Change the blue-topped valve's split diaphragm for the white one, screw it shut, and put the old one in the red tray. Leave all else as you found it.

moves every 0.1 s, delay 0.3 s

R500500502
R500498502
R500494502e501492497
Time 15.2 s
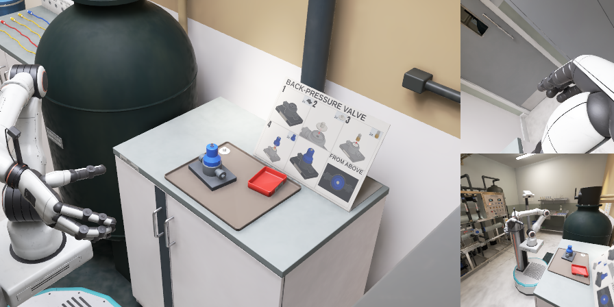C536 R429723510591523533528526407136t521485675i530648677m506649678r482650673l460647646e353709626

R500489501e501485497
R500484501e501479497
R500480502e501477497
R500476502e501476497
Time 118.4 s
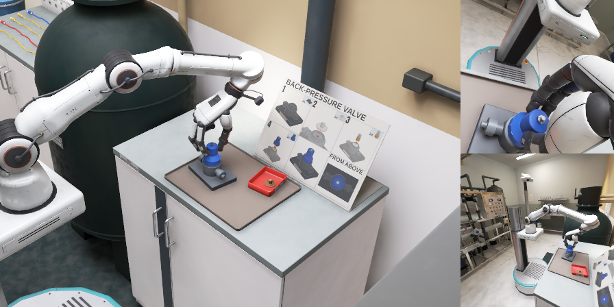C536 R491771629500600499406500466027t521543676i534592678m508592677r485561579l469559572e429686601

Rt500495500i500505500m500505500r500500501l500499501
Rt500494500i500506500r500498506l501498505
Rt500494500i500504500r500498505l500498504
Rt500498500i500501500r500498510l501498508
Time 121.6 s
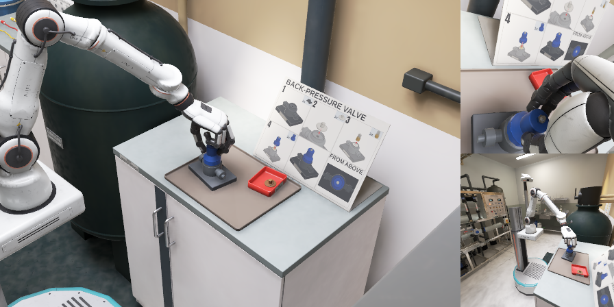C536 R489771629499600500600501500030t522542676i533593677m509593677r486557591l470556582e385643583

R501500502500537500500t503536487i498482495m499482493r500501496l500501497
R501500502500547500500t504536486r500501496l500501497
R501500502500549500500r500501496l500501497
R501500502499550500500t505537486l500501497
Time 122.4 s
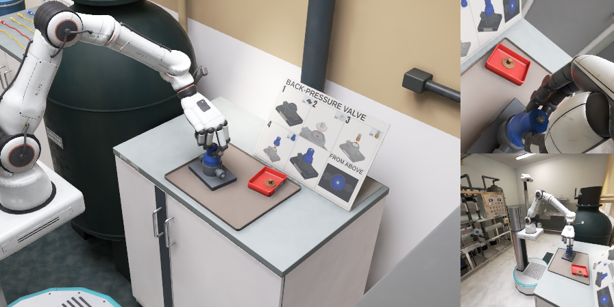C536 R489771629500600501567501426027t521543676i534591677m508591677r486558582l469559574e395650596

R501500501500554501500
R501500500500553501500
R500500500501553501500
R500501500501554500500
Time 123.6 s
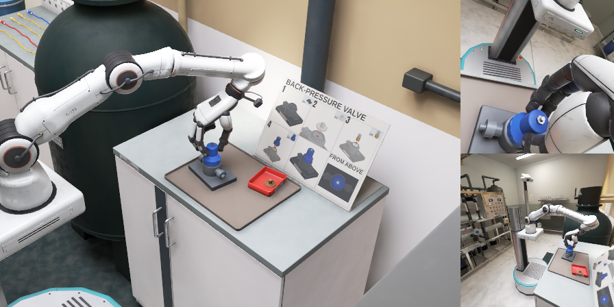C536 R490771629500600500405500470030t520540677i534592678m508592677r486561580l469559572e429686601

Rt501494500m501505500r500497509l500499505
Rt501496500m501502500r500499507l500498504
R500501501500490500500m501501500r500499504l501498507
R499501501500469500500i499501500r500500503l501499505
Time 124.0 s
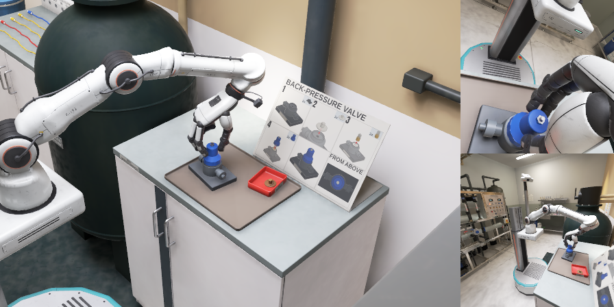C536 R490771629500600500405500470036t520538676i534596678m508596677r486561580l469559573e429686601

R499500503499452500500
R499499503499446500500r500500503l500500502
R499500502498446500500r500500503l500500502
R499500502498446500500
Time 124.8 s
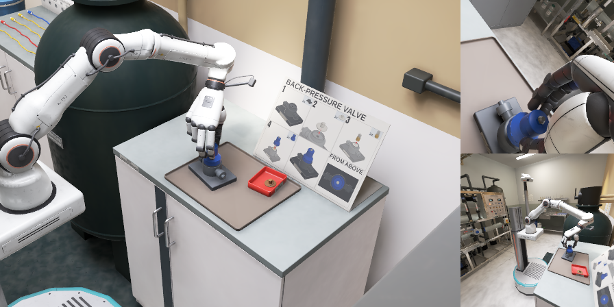C536 R490771629499600501476500403044t521534676i533599678m509599677r486558591l469556583e414670607

R498500502499448499500t500504500i500496500m500497500
R498500502500450499500m500496500
R499500501500451499500i500496500
R498501500500452500500t501504499
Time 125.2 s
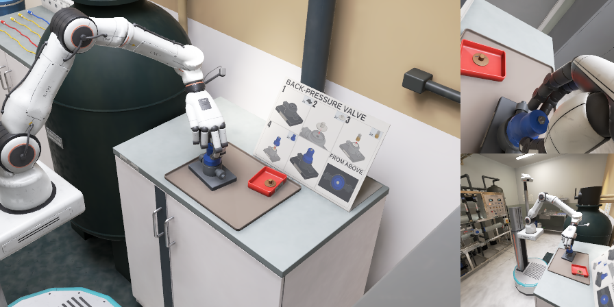C536 R490771629499600500553501415044t521534676i533599678m509599677r486557593l470556584e398654599

R498501501500455500500t500499500
R499500501500469499500t501505499i500497499m500498499r500500499
R500499501501488498500t501513497i499493498m500494498r500500496l500501497
Rt502520495i499489497m499491497l501500496
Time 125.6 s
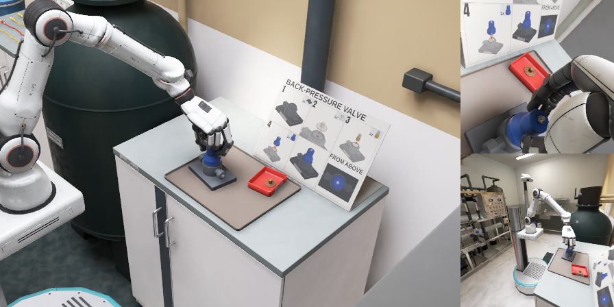C536 R489771629499600499596501472036t521538676i533595678m509596677r486557593l470555584e388645587

Rt501516496i499491498r500500496l501501496
R500500501500500500500t503527491i498486496m499487495r500500496l501501496
R500500501500501500500t504534487i498482495m500484494r500500496
R500500501500516500500t504534487r500501496l500501497
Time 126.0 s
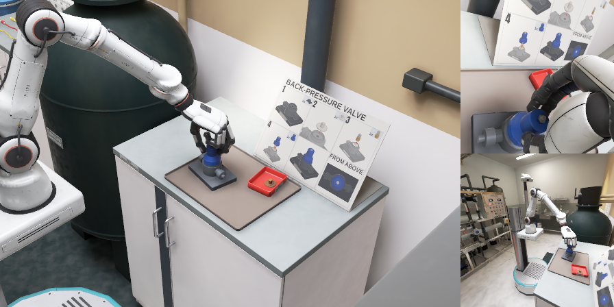C536 R489771629500600500600500500030t522542675i533594677m509594677r486557590l470556582e385643583

R501500502500535500500t503535487i497481494m500483494r499501496l500501497
R501500503500545500500r499501496l500501497
R501500502500548500500t503536487r499501496l500501497
R501500502500550501500
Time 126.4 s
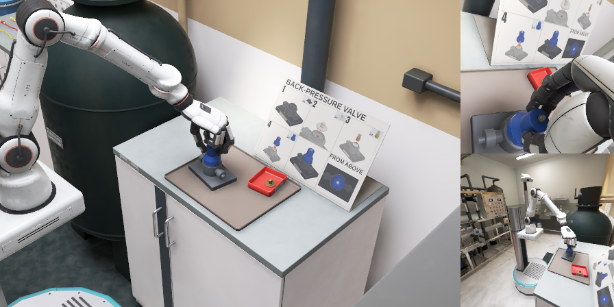C536 R489771629500600500600500490028t522543675i534593678m509593676r486557586l470557578e386643584

R501500502500550501500r500502498l500501497
R501500502500552501500
R501500501499553501500
R501500501500553501500r500502499
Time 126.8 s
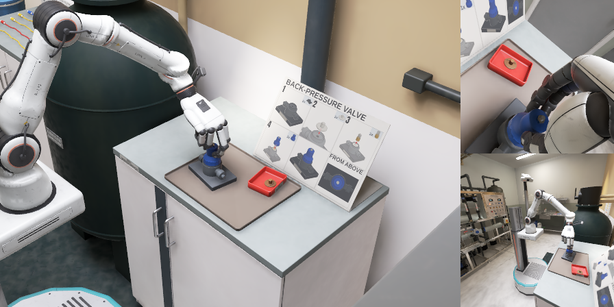C536 R489771629500600501570500428028t522542676i533592677m509592677r486558581l469559574e394650596

R500500501500554501500
R500500500501554501500
R500500500501554501500
R500500500501555500500
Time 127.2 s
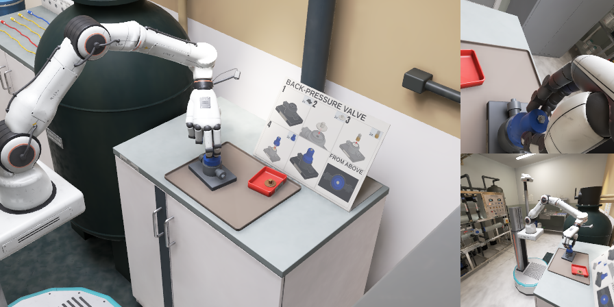C536 R490771629500600500498500400028t522543676i533592677m509592677r486560580l469559572e409665606

R500501500501555500500
R499501500501548501500t502525492i499488497m499490496
R499500501502528501500t500506498i500497499m500497499
Rt500499500i500501500m500501500
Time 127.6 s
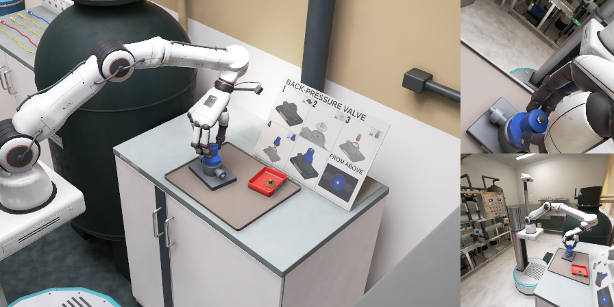C536 R490771629501600499426500433028t522542676i533592677m509592677r486561580l469559572e424682605

R499500501501501500500t500499500i499502500m500502500
Rt500499500i499503500m500502500
Rt500499500i500503500m500503500
Rt500495500i500505500m500504500r500499502l500499502
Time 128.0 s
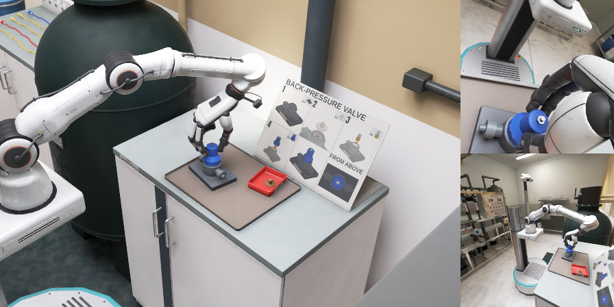C536 R490771629500600500404500472031t522540676i534592677m509592677r486561580l469559572e429686600

Rt500495500i500503500m500504501r500500505l501497507
R500501502500493500500i500502500r500496508
R500501502500473500500i500501500r500498505l501499503
R499501503499454500500m500501500r499499503l501498504
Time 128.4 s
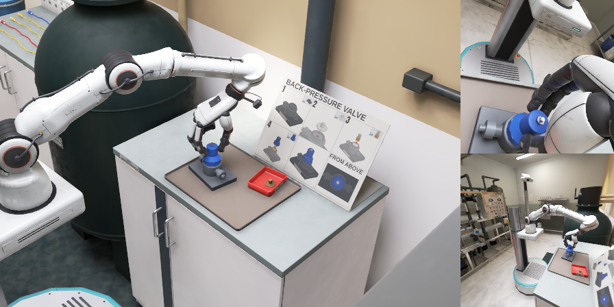C536 R490771629500600500404500472037t522537676i533596678m509596677r486561580l469559572e429686600

R499500503499446500500r500498505l501498504
R499500502499446500500
R499500502498445500500r500498504l501500503
R499499502498446499500r500500503
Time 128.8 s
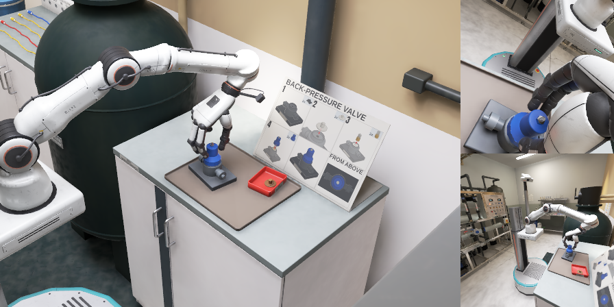C536 R490772629500600501420500439044t522534676i533599678m509598678r486558587l469556578e425683604

R500499502499446499500r500501502l500501502
R500499502499447499500
R499500502499447499500
R498500502499448499500t500502500i500498500m500497500
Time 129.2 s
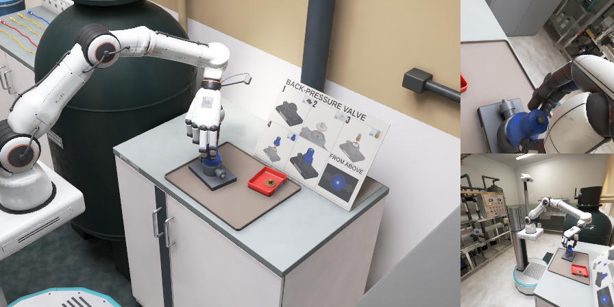C536 R490772629499600501490501401044t522533676i533599678m509599678r486556592l470555583e411667606

R498500502499449499500t500504500i500497500m500496500
R499500501500451499500
R499501501500451500500t500501500i500501500m500499500
R498501501500452500500t501512497i500495499m500494498r500500498l500501498
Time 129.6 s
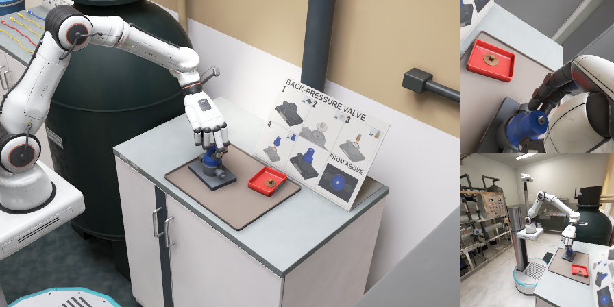C536 R490772629499600500564501423044t522534676i533598678m509598678r486557594l470555584e396652597

R498500501500465499500t500502500i500499500m500499500r499500500l501500500
R499499500501485498500t501514497i499493499m500493498r500500497l501500498
Rt501519495i499490498m499490497r500500496l501501496
R500500502t501518495i499491498l501501496
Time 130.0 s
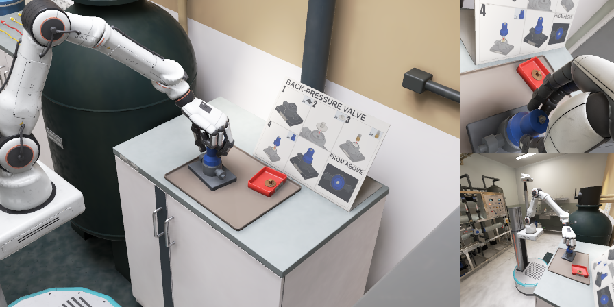C536 R489772629498600499599502485036t522538676i533596677m509594677r486557593l470556584e387644586

Rt502528490i498485496m499485494r500500496l501501496
Rt503532488i498484495m500484493r500500496l500501497
R501500502500513500500t503535488i498482495m500482493r500501496l500501497
R501500502500532500500i498482495m500481493r500501496l500501497
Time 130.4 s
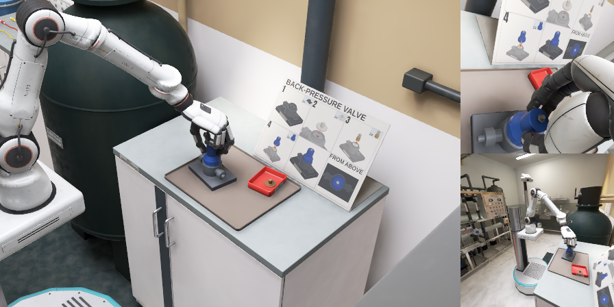C536 R489772628500600500600500498028t522543675i533593677m508592677r486557589l470557580e386643583

R501500503500544500500t503535487r500501496l500501497
R501500503500549500500r499501496l500501497
R501500502500550500500
R501500502500551500500r499502498l500501498
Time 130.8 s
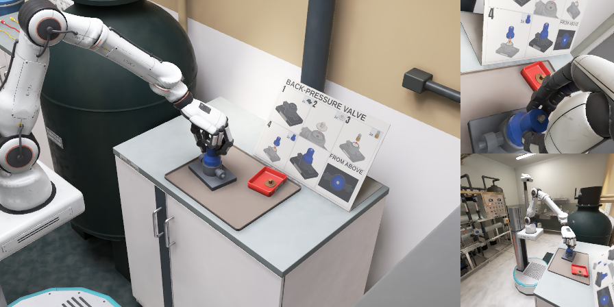C536 R489772628500600500597500476027t522543676i534592677m509591677r486558585l470558576e387644586

R502500502500551501500
R502500502500552501500
R501500501500554501500t504536486r500502498
R501500501500554501500
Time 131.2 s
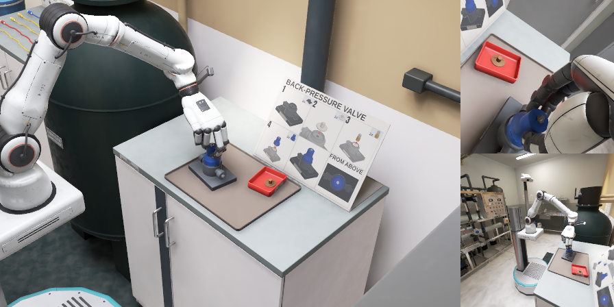C536 R489772629501600501556500417027t522543676i534592678m509591677r486559581l469559573e397653598

R501500500500553501500
R501500500501553501500
R501501500501555500500
R500501500501554500500
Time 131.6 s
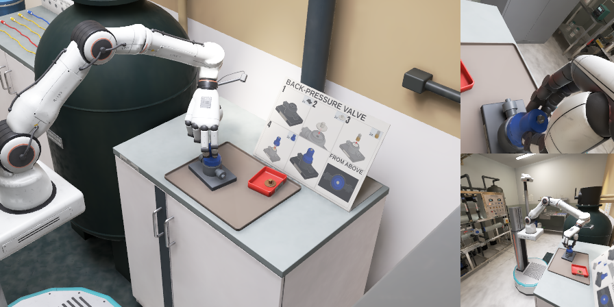C536 R490772629501600500479500402027t521543676i534592678m509591677r486561579l469559572e413669607

R500501500501549501500t503526491i498488496m500487495
R500500500502530501500t501508498i499497499m500496499
Rt500499500i500501500m500501500
R499500500501502500500t500499500i500502500m500501500
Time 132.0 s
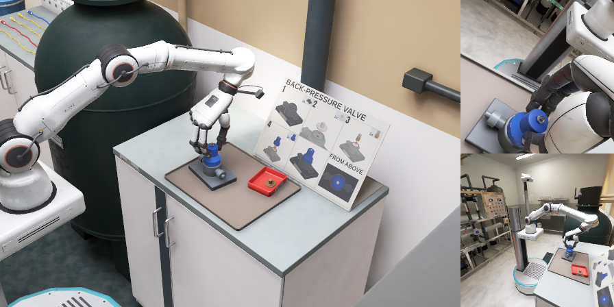C536 R490772629501600499415500447027t521543676i534591677m509591677r486561579l469559572e426684604

Rt500499500i500502500m500502500
R500501501t501499500i500503500m500503500
Rt501495500i500505500m500506500r500499502l500499502
Rt501494500r500498506l501498505
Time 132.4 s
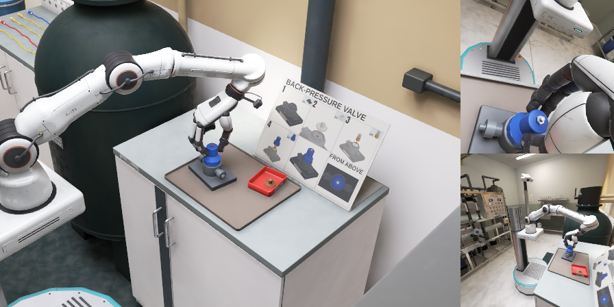C536 R490772629500600500404500471031t521540676i534593678m509592678r486561579l469559572e429686600

Rr500495507l502496506
R500501502500495500500t500498500r500498508l501498507
R500501502500475500500i500501500m500501500
R499500502499456500500r500500506l500500504
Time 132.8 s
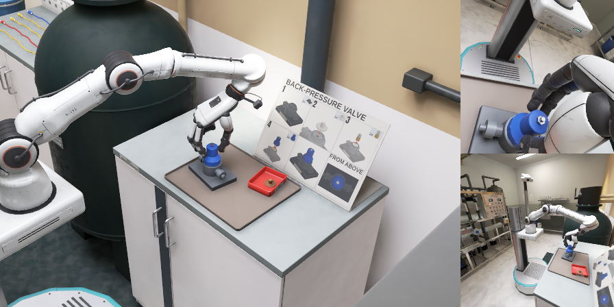C536 R490772629499600500404500471041t521535676i534597677m509598678r486560582l469558574e429686600

R498499503499449499500r500500503
R499500503499446499500r500500503l501500502
R500500502498445500500r500500502l501500502
R500500502498446500500
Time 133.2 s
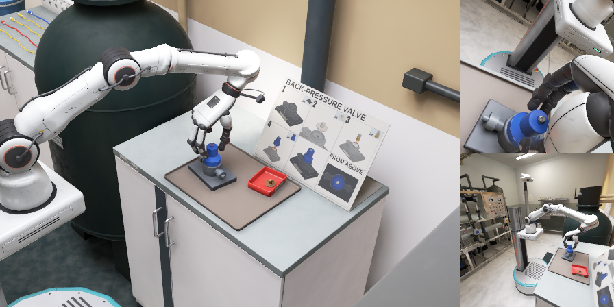C536 R490772629499600501419500441044t521533676i534599678m509599678r486558590l469556581e426683604

R499499502498446499500
R498499502499448499500
R499500502499447499500
R499500502499449499500t500502500i500499500m500497500
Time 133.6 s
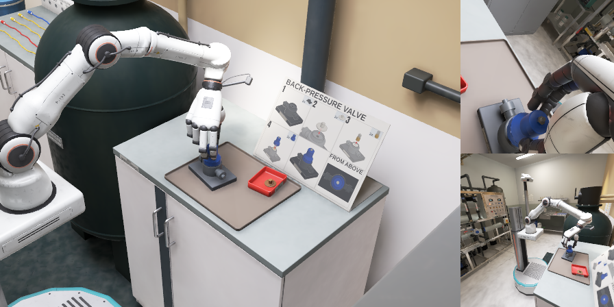C536 R490772629499600501488501401045t521533676i534599678m509599678r486557593l470556584e412668606

R498500502499450499500t500504500i500497500m500495500
R498500501500450499500
R499501501500452499500t500503500i500497500
R499501501500452500500t500506499m500497499r500500499
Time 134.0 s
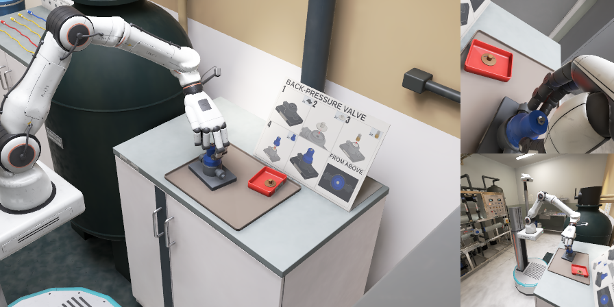C536 R490772629499600500561501421044t521534676i534599678m509599678r486557594l470556584e397652598

R499500501500464499500t500501500m501500500r500500501
R499499501501485499500t500507499i499497500m500496499r500500499l500500499
Rt501515496i499493498m500492497r500500496l500500496
Rt501513497i499494499m499492498l501501496
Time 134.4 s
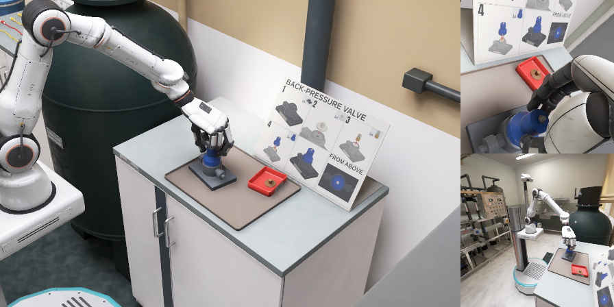C536 R489772629499600499599501484035t522538676i534595678m509594678r486557593l470556584e387644586

Rt502521493i499489497m499488495r500500496l501501496
Rt503533488i498484495m499482493r500500496l501501497
R500500502501512500500t502526491i498488496m500486494r500500496l501501497
R501500502501532500500t502523493i498488497m500486495r500501496l500501497
